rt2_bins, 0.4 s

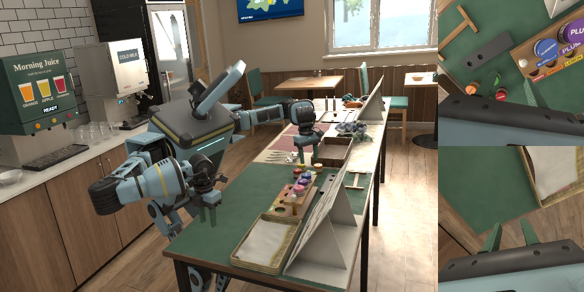R 400 -286 134, -1 -1 -100, 100 1 -1, 41. L 463 318 151, 7 0 -100, -50 -87 -3, 59. Base. Camera 1185 -989 769, -66 67 -33, 74 66 -12

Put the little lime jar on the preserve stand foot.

0 128 128 128 128 128 128 161 119 153 127 125 123 183 118 128 128 128
